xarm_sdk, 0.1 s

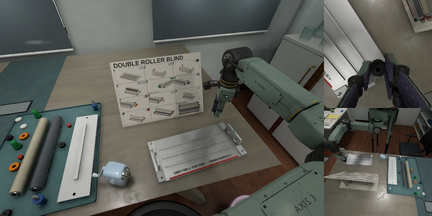R 716 -225 858, -1 1 -100, 97 -22 -1, 22. Base. Head 2 45. Camera 238 2 1345, 71 2 -70, 3 -100 0
arm.set_servo_cartesian([715.5, -224.9, 857.8, -179.6, -0.3, 77.1])
arm.set_gripper_position(153)
base.move(0.0, 0.0, 0.0)
head.move(1.8, 44.7)

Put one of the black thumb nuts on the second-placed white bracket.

arm.set_servo_cartesian([720.7, -263.7, 847.8, -180.2, 0.1, 76.6])
arm.set_gripper_position(0)
head.move(1.9, 44.8)
